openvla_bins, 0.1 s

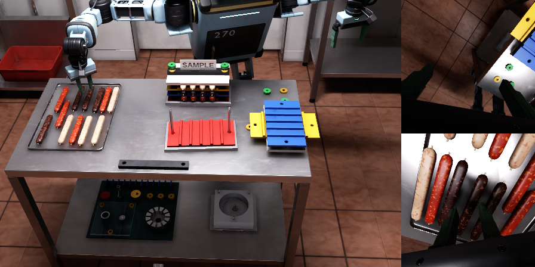R -480 -189 1881, 4 72 69, -85 39 -36, 32. L 562 -353 1712, 3 73 68, -96 22 -19, 110. Base. Camera 1228, -3 -73 -69

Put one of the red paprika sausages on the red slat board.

107 125 136 129 147 145 75 128 128 128 128 128 128 255 128 128 128
